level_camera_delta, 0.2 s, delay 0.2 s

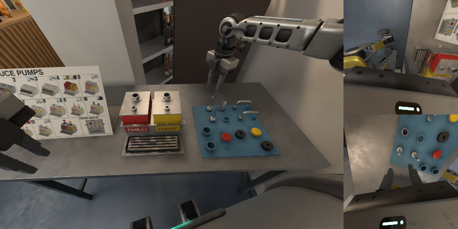R 184 321 461, 0 100 0, 54 0 -84, 40. L -262 236 93, 0 100 0, 10 0 100, 22. Base. Head -17 49. Camera 1267, 0 75 66, 100 0 0

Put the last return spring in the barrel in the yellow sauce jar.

R578535512500500500500 L500500500
